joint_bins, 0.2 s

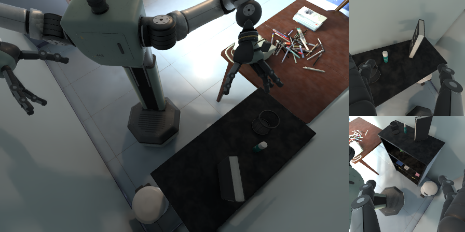R joints 156 49 -114 114 -26 52 -152, 411 -27 400, 6 75 -66, 100 -9 -1, 126, tips 0 -74 145, 23 102 129, 0 71 147, -23 102 129. L joints 99 133 -51 132 -68 16 -153, 333 557 283, 85 9 -52, 19 -97 14, 126, tips 0 73 145, 23 -102 130, 0 -71 147, -23 -102 130. Torso joints 809. Camera 667 372 793, -39 -9 -92, -10 99 -6

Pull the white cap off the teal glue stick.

128 128 128 128 128 128 128 221 128 134 128 128 128 128 128 122 128 128 128 128 129 128 125 128 128 125 143 221 128 122 128 128 128 128 128 133 128 128 128 128 128
